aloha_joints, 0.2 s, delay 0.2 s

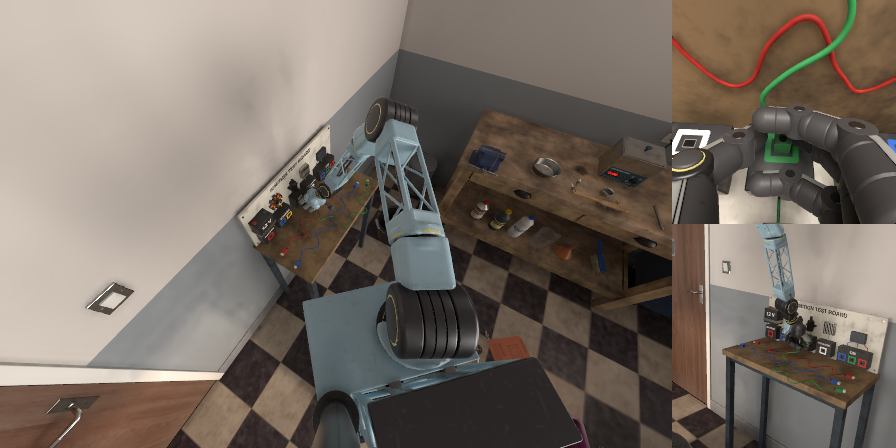R joints 12 79 22 90 -44 -10 -103, 815 168 60, 39 41 -83, -73 69 0, 22, tips 0 -29 176, 30 -16 151, 0 17 179, -30 -19 145. Torso joints 853. Base. Head -13 58. Camera 7 188 1139, 51 -12 -85, -22 -98 0
[0.209, 1.377, 0.382, 1.569, -0.774, -0.176, -1.794, 0.15, 0.000, -0.029, 0.176, 0.030, -0.016, 0.151, 0.000, 0.017, 0.179, -0.030, -0.019, 0.145, 0.853, 0.000, 0.000, 0.000, -0.222, 1.021]

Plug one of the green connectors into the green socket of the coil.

[0.162, 1.299, 0.284, 1.674, -0.721, -0.292, -1.820, 0.10, 0.000, -0.029, 0.176, 0.030, -0.016, 0.151, 0.000, 0.010, 0.175, -0.030, -0.019, 0.146, 0.853, 0.000, 0.000, 0.001, -0.222, 1.021]
